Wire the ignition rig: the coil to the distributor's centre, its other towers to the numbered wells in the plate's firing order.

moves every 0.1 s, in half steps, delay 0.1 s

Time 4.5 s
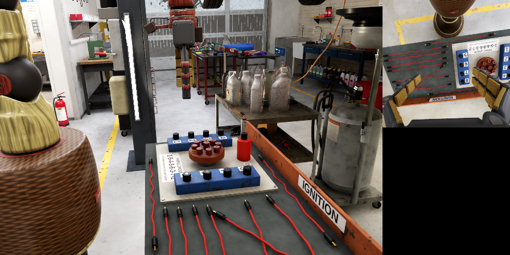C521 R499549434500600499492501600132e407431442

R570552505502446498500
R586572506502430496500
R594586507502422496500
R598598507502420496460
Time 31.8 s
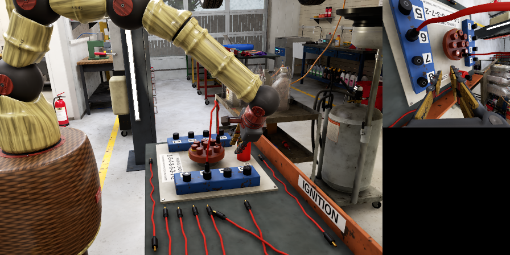C521 R540607478485577563491436576023e464493439

R551500563478436455500
R551502563478434455500
R553502565478434457500
R553504565478434457500
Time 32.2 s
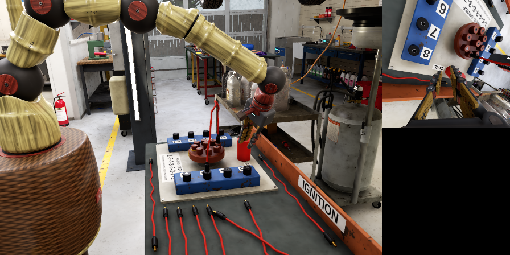C521 R551608491487589543440458568023e467496452

R553506563478432459500
R549512560476432461500
R541518554474430465500
R534526548474430469500
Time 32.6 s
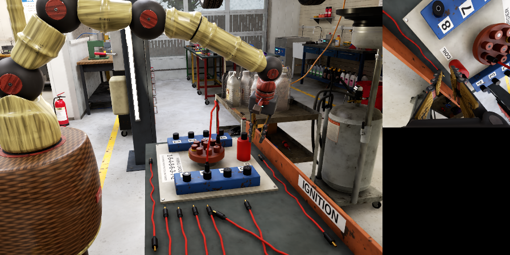C521 R564611506498598522405492529023e470503468

R524538539477438475500
R519550531481450481500
R509550516489470489500
R504540504494488496500
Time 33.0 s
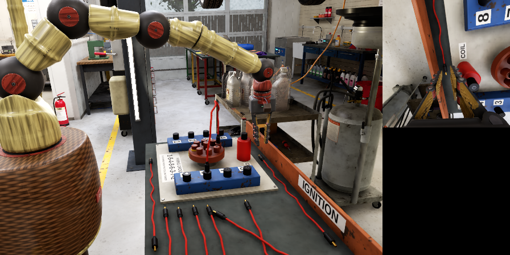C521 R569618514506599508401507492023e471509475

R498520496
Re502532500
R496494498
hold
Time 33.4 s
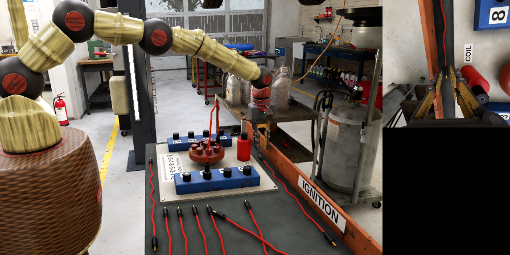C521 R570624515508600506401509486023e472513477

hold
hold
hold
R496494494
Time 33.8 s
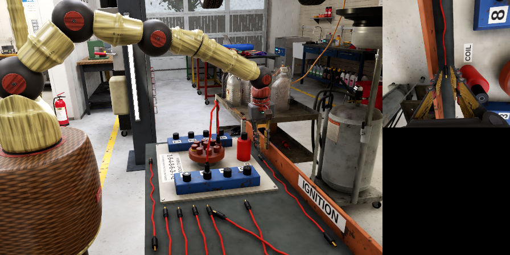C521 R569624515508600506401509486023e472514477

R494494492
hold
hold
hold
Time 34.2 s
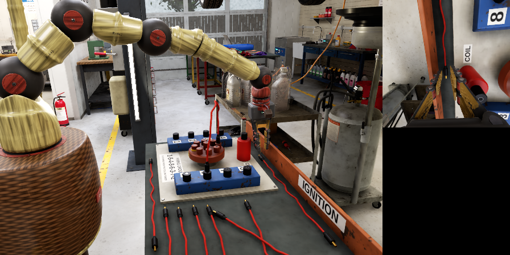C521 R569623514508599506401509486023e472513476

R500520500
R502542500500498502500
R502554500500498504500
R504544500
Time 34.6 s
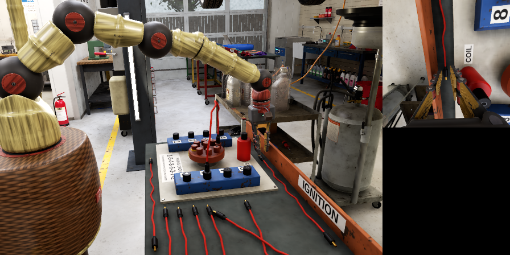C521 R570629514507600506401507485023e474519477

R500532500
R496524498
R496512498
hold
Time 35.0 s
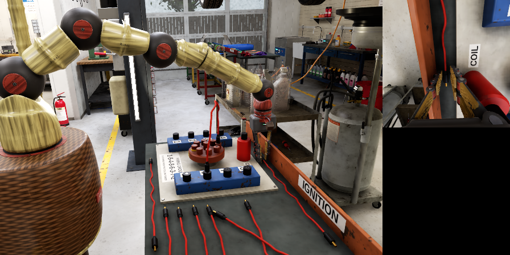C521 R570636515506600506401507485023e475523477

R498496498500500500477
hold
hold
hold
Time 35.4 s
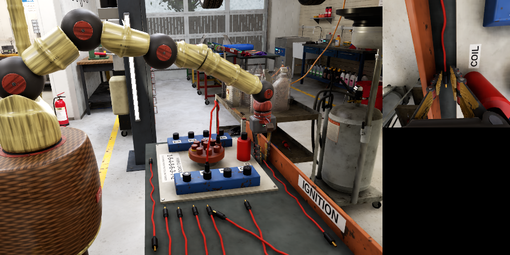C521 R570637515506600506401506485023e475524477

hold
hold
R496496498
hold
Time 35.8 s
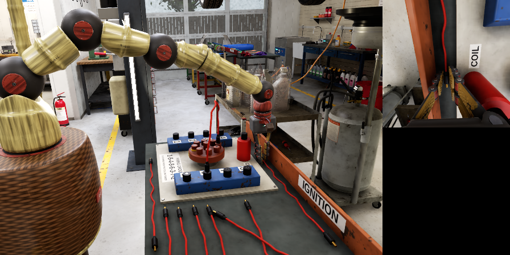C521 R570637515506600506401507485015e475524477

hold
hold
Re502526500
hold
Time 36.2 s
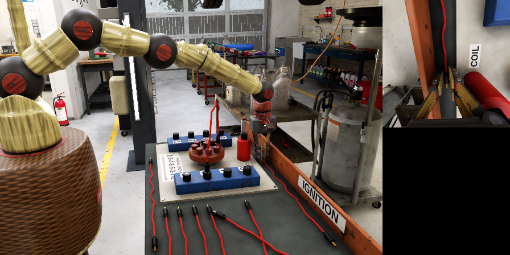C521 R570637515506600506401507485014e475524477

hold
hold
R498480498
R496462496498500498500
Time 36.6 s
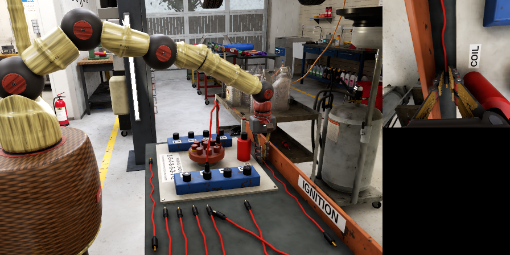C521 R570637515506600506401507485014e475524477

R494432492494498496500
R489410481490494494500
R482388465483490487500
R472380451473486483500
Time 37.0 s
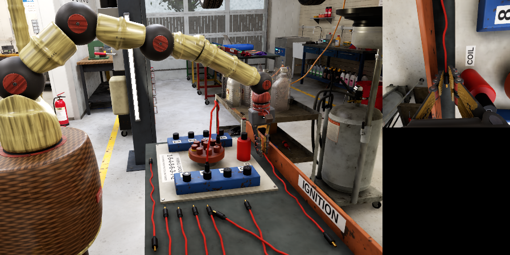C521 R570626513509600503402509484014e472515477

R458390462463482478500
R449406483457480476500
R441426509453480474500
R441436523451480472500
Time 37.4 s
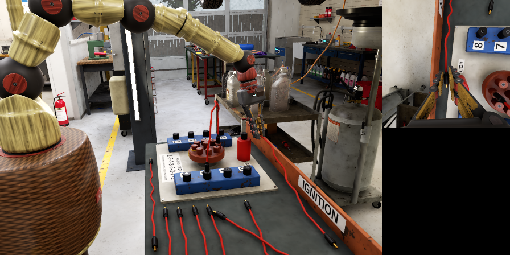C521 R563605507524596484407518469014e458494478

R438446533451478472500
R438452539453478472500
R438454541455478472500
R438460539455478470500
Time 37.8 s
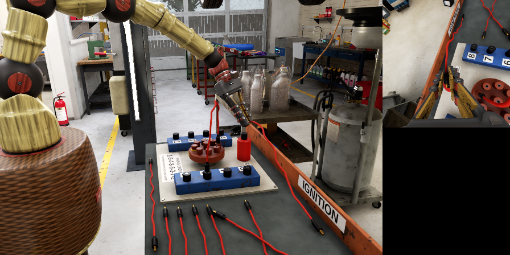C521 R551594513546580461417523449014e443488486

R436466537453478470500
R432476535453478470500
R431486529453478470500
R429502521455478470500
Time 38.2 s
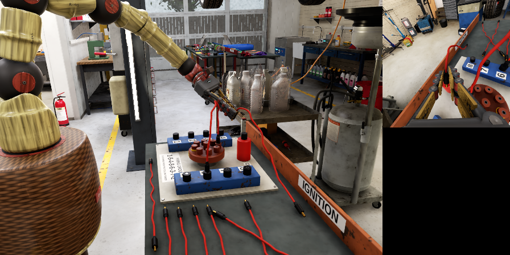C521 R537587522569551449433519428014e429491496

R426524508455478470500
R424546498455478472500
R434562491459480474500
R448566491467484478500
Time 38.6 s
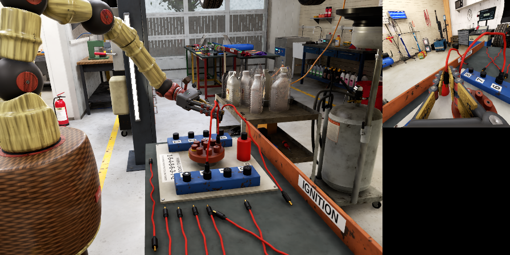C521 R523593524584520450448507415014e423503502

R470558493479490485500
R486544497486494491500
R496520498
hold
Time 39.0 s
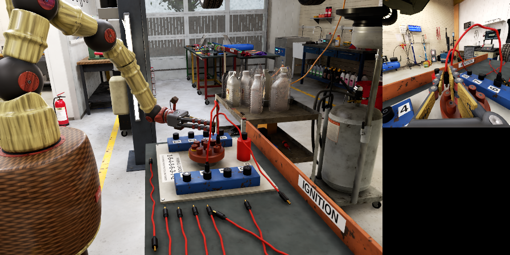C521 R518605523588505454454499411014e423514506

R498494496502498500500
hold
R498496498
hold
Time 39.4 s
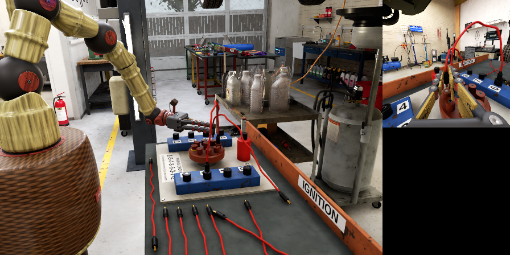C521 R518605523589506455455500411014e423513506

hold
hold
hold
hold
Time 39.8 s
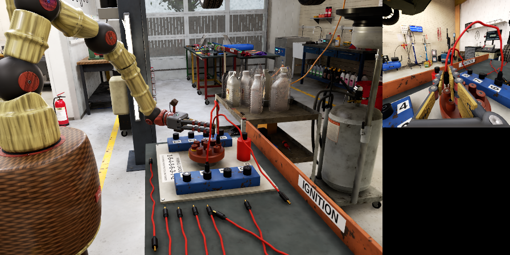C521 R518605523589506454454499411014e423513506

hold
R498504498498500498500
R496510498496502498500
R496512498
R498508500
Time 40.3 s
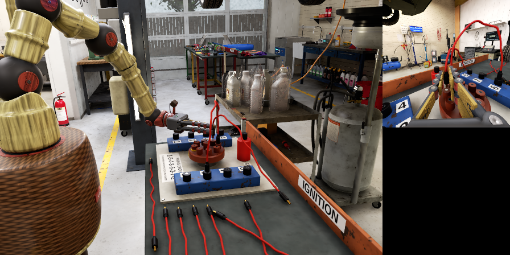C521 R517607523589504454454498411014e424516507

R498508498
R496510496
hold
hold
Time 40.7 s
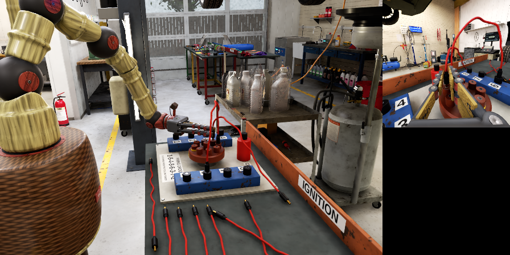C521 R517609523589504454454499411014e424518507

hold
R498508496500500504500
R498516494502500506500
R496522492502500506500
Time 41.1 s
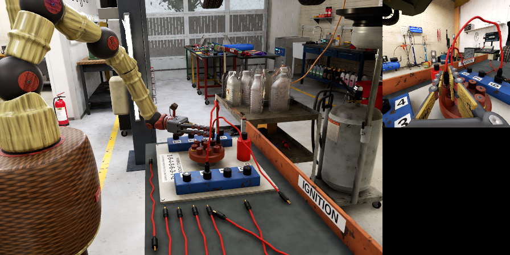C521 R517609523589504454454498411014e424518508

R496524490502500508500
R496528490
R497532488502500510500
R495536488
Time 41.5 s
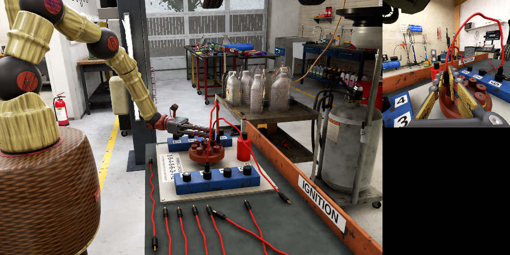C521 R517611523589506454454499411014e425519508

R495532488500500510500
hold
R495530488
R496518492502500506500
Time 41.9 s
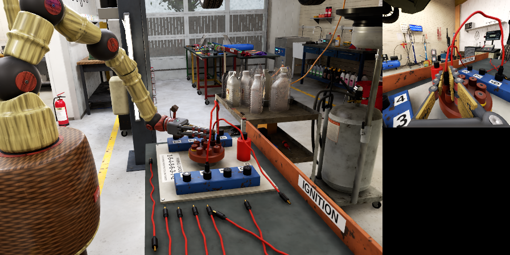C521 R517612523589505454454498411014e425520508

R496504496500500500500
R496496498500500498500
R498492498500500498500
R498490498
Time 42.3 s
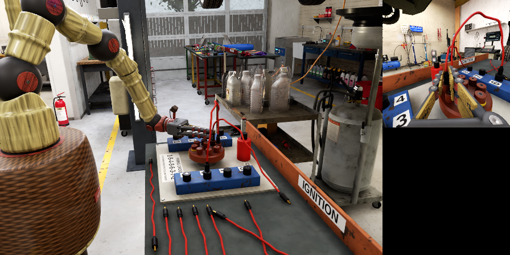C521 R517612523589504454454498411014e425520508

hold
hold
R498494498500500498510
R498496498500500498509
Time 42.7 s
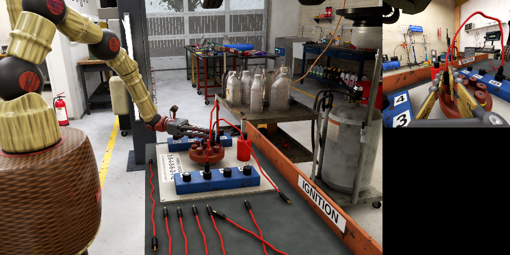C521 R517612523589505454454498411014e424519508

hold
R496496498
R486488503500500500500
R474480509
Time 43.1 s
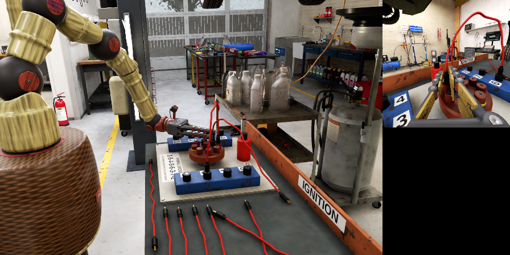C521 R517611523589504454454498411021e424519508

R461454514504500500500
R457428512512502499500
R470394501532510494500e468422468
R487374485551520490503
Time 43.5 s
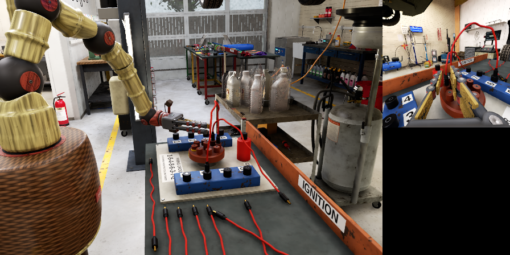C521 R510601526589506454454503411023e417507505

R499364478565528487500
R503370474569534487500
R510378468571540485500
R518386461569544485500
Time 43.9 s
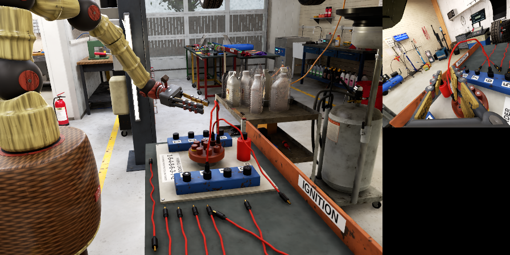C521 R510579523582520446443538427026e414491497

R531408447565548485500e510452456
R541430440563550485500e524470463
R551458432559554487500
R559470431555554487500
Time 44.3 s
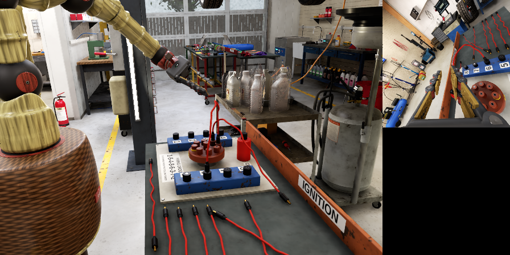C521 R517560512563543435431570479026e416479485

R568490425551556486500
R572502419549558484500
R576514414549562484500
R580524412547562484500
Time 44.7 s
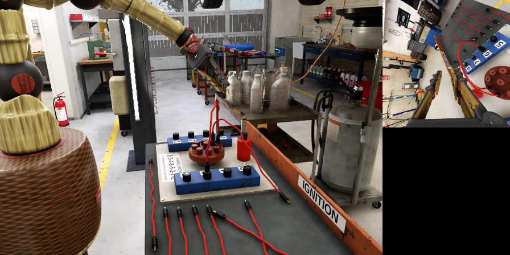C521 R529559499544560433438574525026e425478481

R585532410545562482500
R583540410545562482500
R578546412545564480500
R572552413543566480500
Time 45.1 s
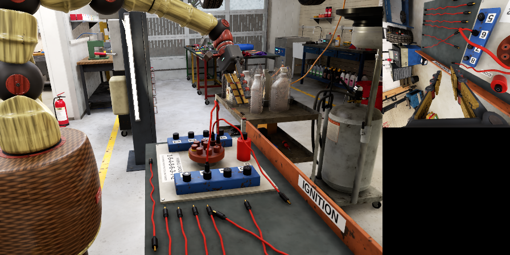C521 R547566482522577440468564570026e441483475

R566560417543566482500
R560568423541566484500
R552578428541566486500
R541590434541568488500
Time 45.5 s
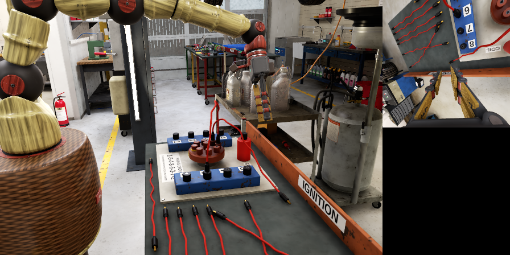C521 R561578466508591458513541590026e456492465

R529598439540568492500
R521604445538568496500
R514596455538570498500
R510586462536568500500
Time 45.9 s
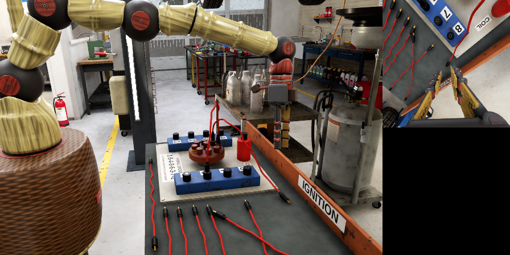C521 R569600452497599486562513578026e470506450

R507578470530558499500
R505578474524546501500
R501566486514526501500
R498548494506512500500
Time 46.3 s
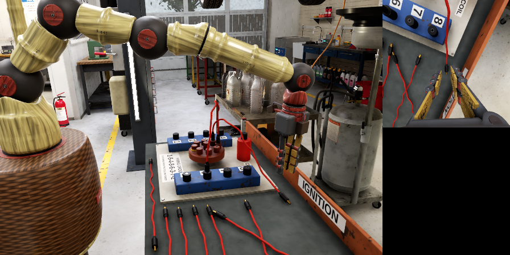C521 R572617446495600508587501550026e474516441

R496522504
hold
hold
hold
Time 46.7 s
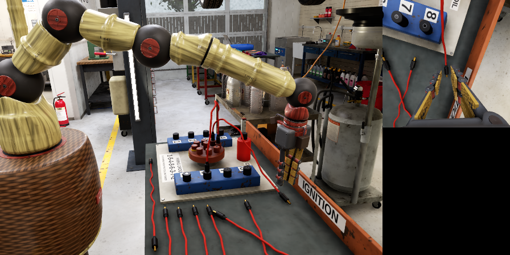C521 R572621446495599509588500548026e475517441

hold
hold
hold
R496496500
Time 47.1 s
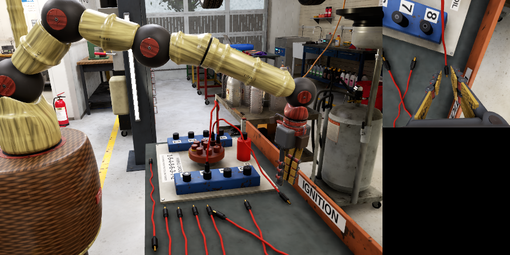C521 R572622446495600509588500548026e475517441

hold
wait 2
R496520502502498500500
R494544504504498502500
R492556504504498502500
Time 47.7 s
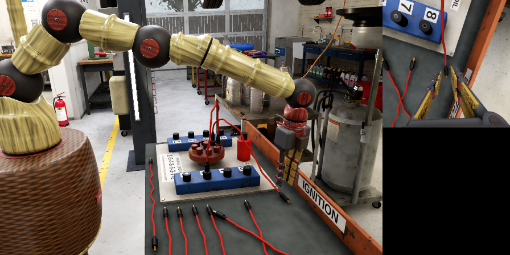C521 R571624446495599509587500548026e475518441

R496546502
R496534502
R494524502
R496512502502500500500
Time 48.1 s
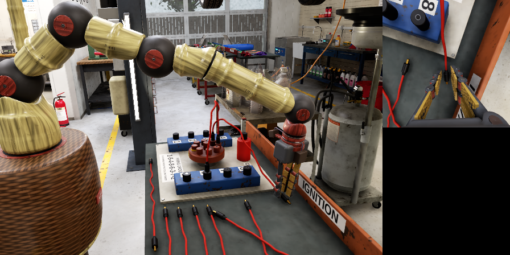C521 R571634447494599511587500549026e477524441

Re514508501
hold
R496494498500500498474
hold
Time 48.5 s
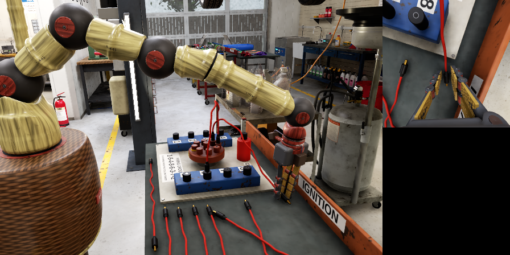C521 R571635447494599511587500549026e477524441

hold
hold
R498498500
hold
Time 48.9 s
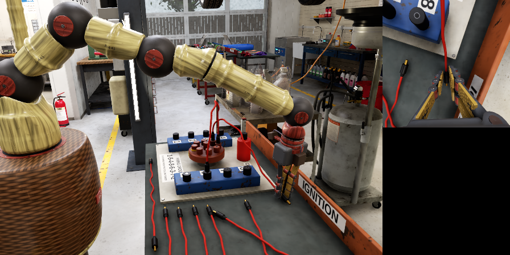C521 R571635447494599511587500549015e477524441

hold
hold
hold
hold
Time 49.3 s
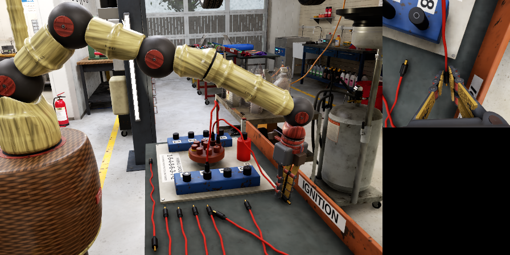C521 R571635447494599511587500549014e477524441

hold
hold
R498482498
R496466498502502500500
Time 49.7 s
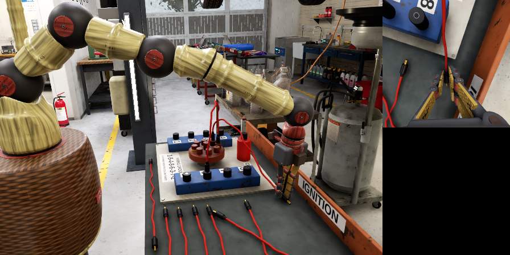C521 R571635447494599511587500549014e477524441

R492436498508504500500
R480420499514508503500
R462416502528514501500
R439428509540522504500
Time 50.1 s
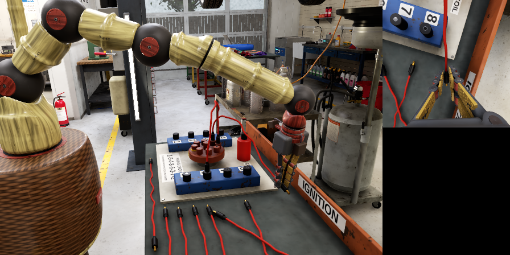C521 R568621448495598521590496544014e473513438

R431444513546526504500
R437452513548526504500
R445462513548526504500
R453470512548526504500
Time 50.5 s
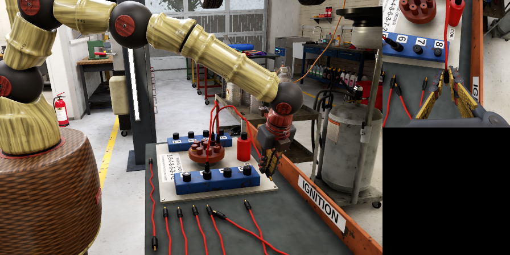C521 R555612450500586550596487524014e463503430

R459474512548526502500
R463478512548526502500
R467480512548526502500
R471482513548526502500
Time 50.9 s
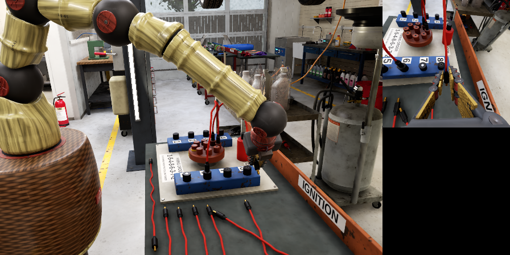C521 R548608453510566574599484501014e457502423

R473484513548526502500
R475486515546526502500
R479488521546526502500
R483492527546526502500
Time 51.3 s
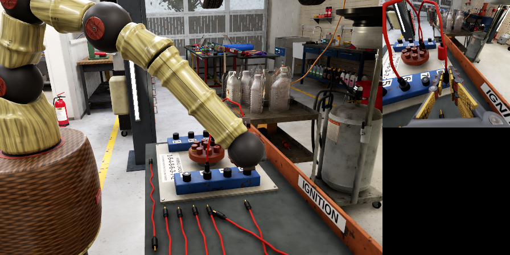C521 R544606455522544587598488482014e454505420

R492504540542522502500
R502516548534518502500
R508522546522512501500
R508518534
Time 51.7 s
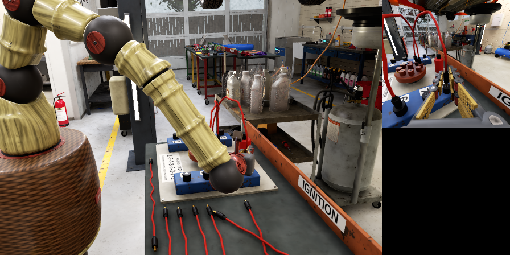C521 R544608464535520592594497465014e454514420

R503508520504502500500
Re496518508
hold
hold
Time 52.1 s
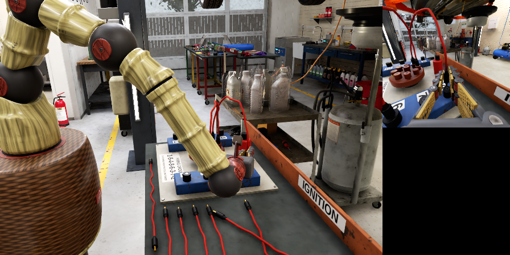C521 R545610466535518592593498464014e455516421

hold
hold
hold
hold
hold
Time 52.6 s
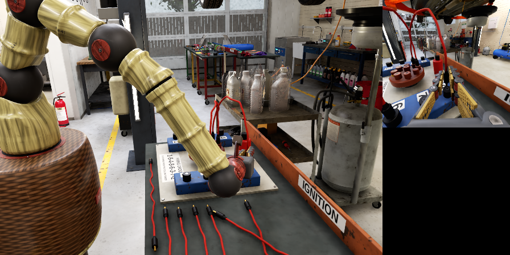C521 R544610466535519592593498464014e455516421

hold
R498504498498502500500
R500510496
R500512498
R500510500
R498510502
